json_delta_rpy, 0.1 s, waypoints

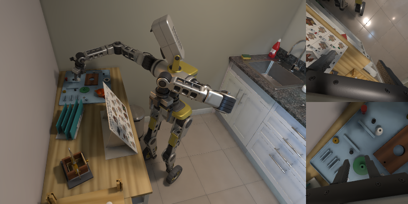R 392 -670 123, 13 -29 -95, -90 -43 0, 40. L 364 174 344, 0 0 -100, 0 100 0, 110. Base. Camera 944 616 1047, -57 -49 -66, -70 71 8

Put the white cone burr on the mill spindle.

{"right": {"position": {"x": -39.3, "y": -81.1, "z": -36.2}, "rotation": {"roll": -4.7, "pitch": -2.2, "yaw": -20.6}}, "left": {"position": {"x": -0.2, "y": -0.6, "z": -0.1}}}
